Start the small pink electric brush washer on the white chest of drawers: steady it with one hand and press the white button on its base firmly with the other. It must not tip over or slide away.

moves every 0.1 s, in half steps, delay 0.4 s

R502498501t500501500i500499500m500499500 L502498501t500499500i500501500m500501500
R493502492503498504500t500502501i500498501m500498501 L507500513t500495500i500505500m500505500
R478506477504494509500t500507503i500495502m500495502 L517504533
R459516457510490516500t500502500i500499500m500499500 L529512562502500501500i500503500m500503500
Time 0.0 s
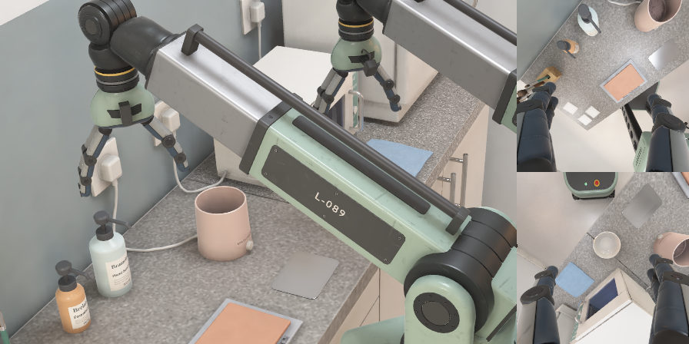C532 R531681592500600500404500472126t500425646i512574647m488574647e547627574 L441664524500600500596500528126t500575645i512426647m488426647e461614511

R442528437514486525500t500504501i500497501m500497501 L539520590504500502500t500496501i500503501m500503501
R433540425518482530500t500501498i500498499m500498499 L548528608t500499500i500501500m500501500
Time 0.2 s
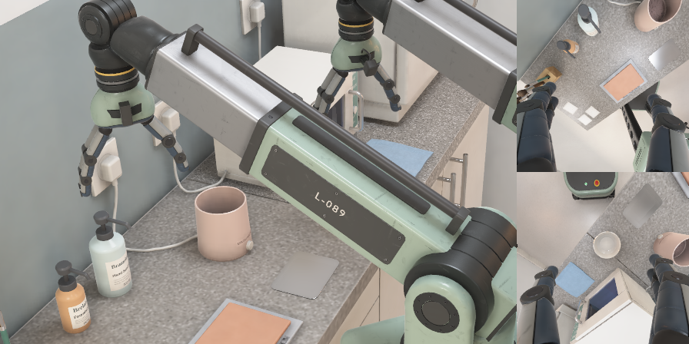C532 R531681593500600500404500472126t500426646i512573647m488573647e547627574 L441664524500600500596500528126t500575646i512427647m488427647e461614511

R428552416520480535500t500502499 L553538619504500500500t500496501i500504501m500504501
R427562415520478535500i500498499m500498499 L554548622506500501500t500492502i500507501m500507501
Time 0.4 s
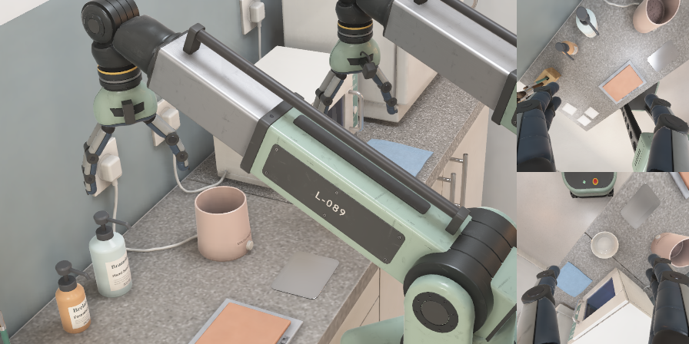C532 R529682591498600501404498471125t500429647i512571648m488571648e547627573 L442665526500600500596500528123t500571646i512431647m488431647e461614513

R428572416521478538500t500503499i500498499m500498499 L555554625t500499500i500501500m500501500
R431580420521478538500i500497499m500497499 L554562622506500501500t500503499i500498499m500498499
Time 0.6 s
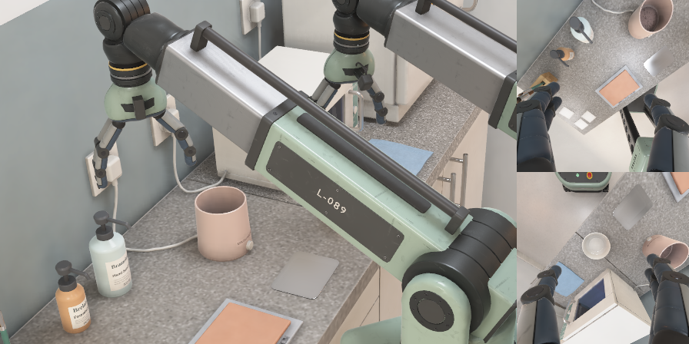C532 R524684586491599505406493467123t500430647i512570648m488570648e547629567 L446667534499600501596500528120t500569646i512432647m488432647e463615517

R435588424521478538500t500503500i500496500m500496500 L553570619506500501500
R440594433521478538500t500503500i500496500m500496500 L551580611506500501500i500497499m500497499
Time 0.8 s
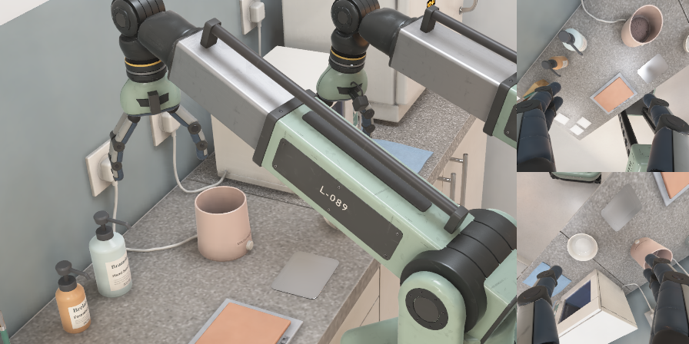C532 R518688579481598510409487461120t500431646i512568647m488568647e547633559 L450670543499600501596500528117t500567646i512433647m488433647e467617525

R440602442521476538500t500504500i500495500m500495500 L549588606505500503500
R445606454521478538500t500508500 L543594596505500503500
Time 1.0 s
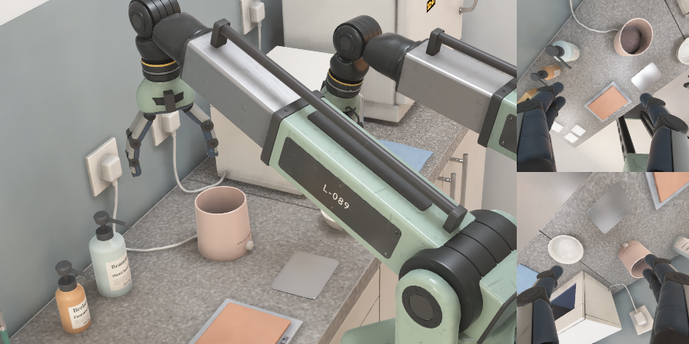C532 R512694573471595515413480454117t500433646i512567647m488567647e548640550 L454675553499600503596500528112t500565647i512436648m488436648e470621532

R448606465520478535500t500504500i500496500m500496500 L538598584
R458596476518482531500t500507500i500495500m500495500 L530592565506500501500
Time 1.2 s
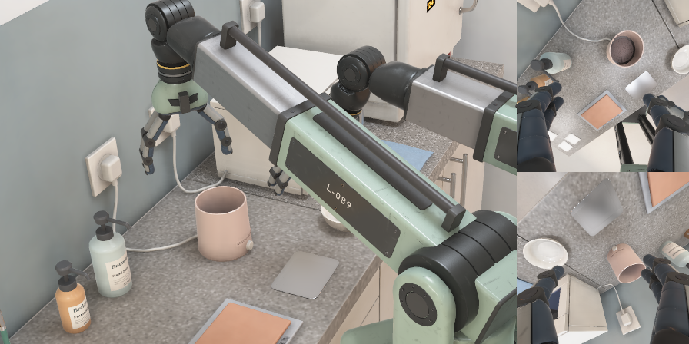C532 R506702567461590518418475448113t500434646i512564647m488564647e549647542 L458680563499600504596500528118t500569646i512433647m488433647e474625540

R468580488514486525500t500501500 L520580544
R479556496511490517500t500501500i500495500m500495500 L514556525
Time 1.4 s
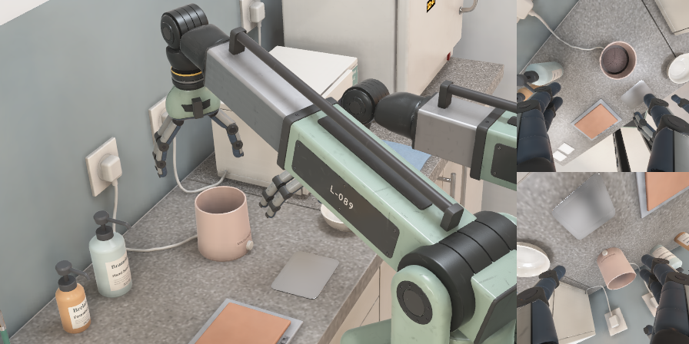C532 R501710562451584520425470441107t500437646i512561647m488561647e551657536 L462688571498600505596500528119t500569646i512432647m488432647e477631547

Rt500501500 L507532513
R497512501t500502500
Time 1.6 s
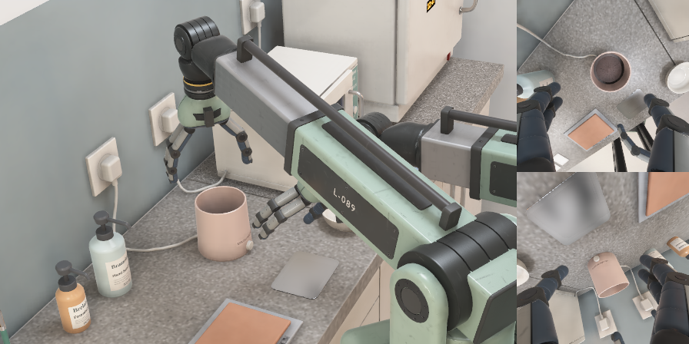C532 R496718560442578522432467435101t500441646i512559647m488559647e552666533 L465696578498600506596500528119t500569646i512432647m488432647e480638552

Rt500499500
Rt500504500i500496500m500496500
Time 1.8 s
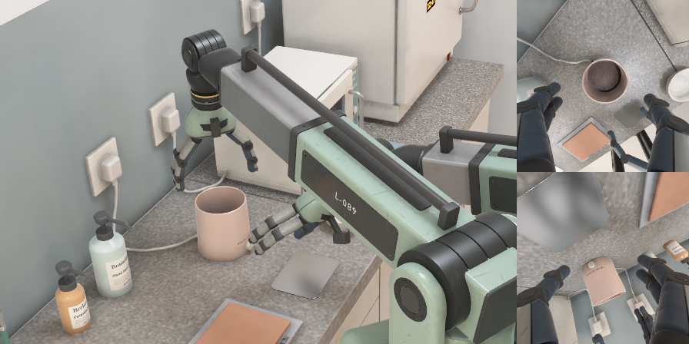C532 R494723559437574522436465432097t500443646i512557647m488557647e553675531 L466701581498600507596500528119t500569646i512432647m488432647e482644556

Rt500501500i500499500m500499500
Rt500505500i500496500m500496500
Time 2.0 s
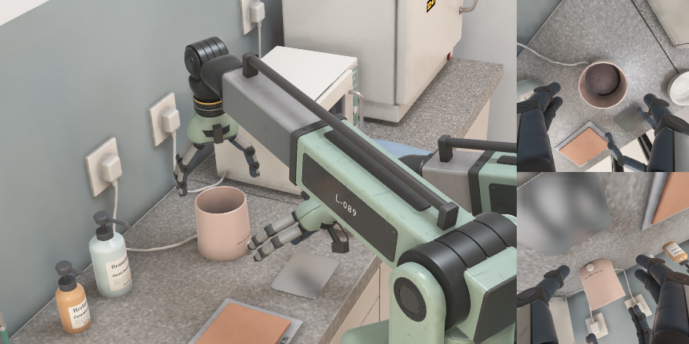C532 R492727559433571523438465429094t500443646i512554647m488554647e553679531 L467705582498600508596500528119t500569646i512432647m488432647e482647556

Rt500500499i500501500m500501500
L502496501
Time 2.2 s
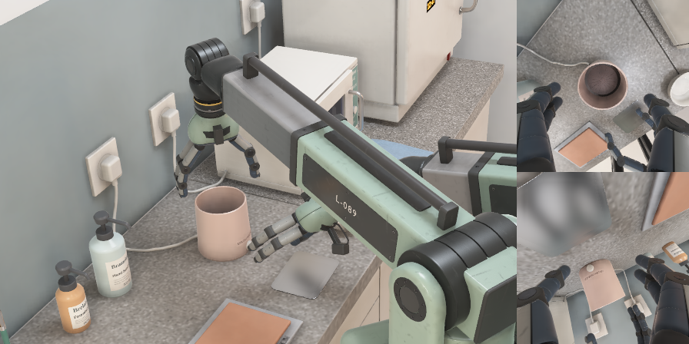C532 R493727559433571523439465429091t500445646i512553647m488553647e554679531 L467705582498600508596500528119t500569646i512432647m488432647e482647556

R500496500t500499500
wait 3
R496502503t500508500i500493500m500493500 L500512500t500498500i500501500m500501500
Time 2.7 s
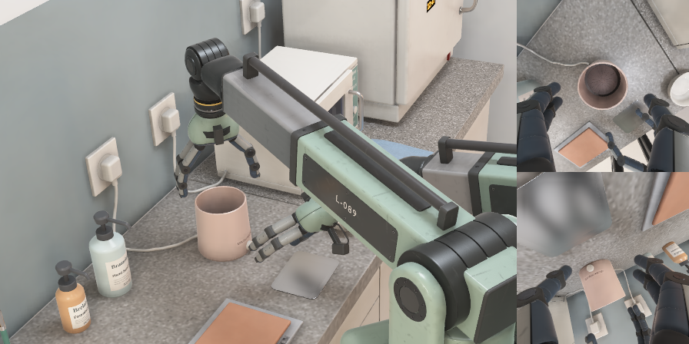C532 R493727559433571523439465429090t500446645i512552647m488552647e554680531 L467705582498600508596500528119t500569646i512432647m488432647e482647556

R490508506t500513500i500488500m500488500 L500530500t500494501i500504501m500504501
R481514511i500488500m500488500 L500552500t500495500i500505500m500505500
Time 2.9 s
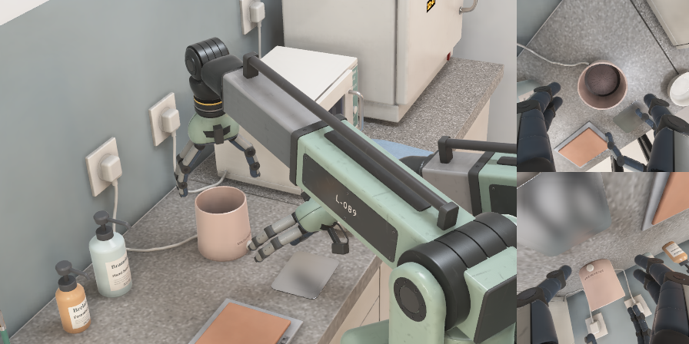C532 R492727559433571523439465429090t500446646i512553647m488553647e554679531 L467705582498600508596500528119t500569646i512432647m488432647e482647556

R474518516i500495500m500495500 L500566500t500491500i500510500m500510500
R469520518t500504500i500495500m500495500 L500570500t500499500i500501500m500501500
R465522520t500503500i500496500m500496500 L500566500t500500499i500503500m500503500
